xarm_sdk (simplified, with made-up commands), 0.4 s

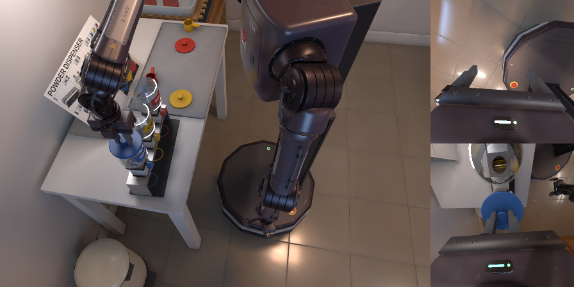R 526 74 1054, 0 0 -100, -94 34 0, 24. L 116 274 472, 0 0 -100, 0 -100 0, 110. Base. Camera 329 588 1807, -7 -50 -87, -97 23 -6
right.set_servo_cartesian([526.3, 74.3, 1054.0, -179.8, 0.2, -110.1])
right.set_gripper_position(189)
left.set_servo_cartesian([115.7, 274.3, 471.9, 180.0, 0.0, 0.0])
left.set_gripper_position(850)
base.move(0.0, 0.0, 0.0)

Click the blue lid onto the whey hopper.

right.set_servo_cartesian([525.4, 73.8, 1042.8, -179.8, 0.0, -110.0])
right.set_gripper_position(0)
left.set_servo_cartesian([115.7, 274.2, 471.8, 180.0, 0.1, 0.0])
